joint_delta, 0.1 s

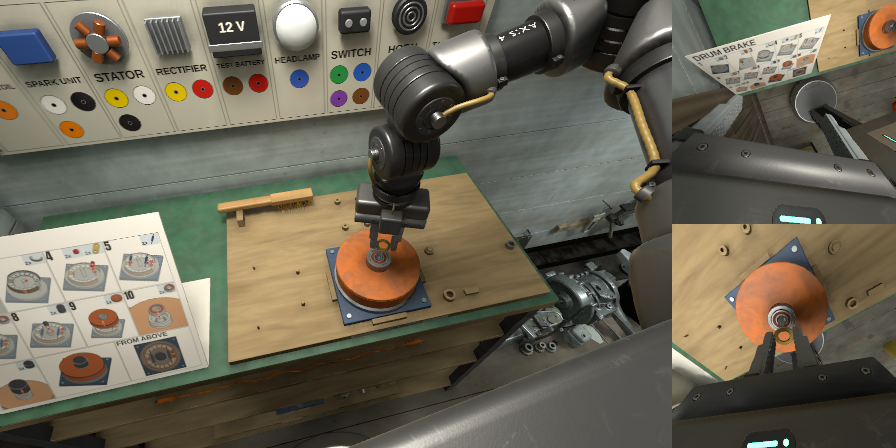R joints 108 32 -113 126 -70 4 28, 431 -216 156, 1 0 -100, -44 -90 -1, 26. L joints 0 137 35 119 -66 54 121, 372 343 496, 16 -15 -97, -55 -84 4, 110. Torso joints 741. Base. Head -18 50. Camera 123 -23 632, 61 -20 -77, -31 -95 0

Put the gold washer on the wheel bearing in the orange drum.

R498491504501501501511475 L501499499500500500499500 B500500500
